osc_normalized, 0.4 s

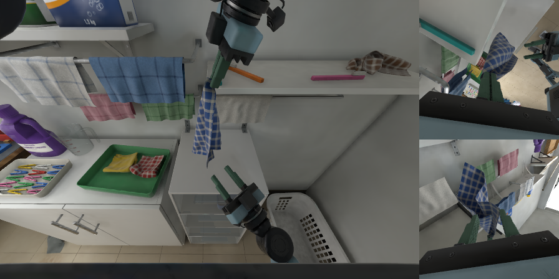R 388 -37 1032, 74 60 31, -62 78 -2, 43. L 482 -13 1275, 19 31 -93, -94 -22 -26, 2. Base. Head 0 43. Camera 152 -1 1397, 73 0 -68, 0 -100 0

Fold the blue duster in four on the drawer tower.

[-0.014, 0.041, -0.002, 0.022, -0.012, -0.049, 0.21, 0.000, 0.000, 0.000, 0.000, 0.000, 0.000, 0.99, -0.001, 0.002, 0.000, 0.000, 0.000]
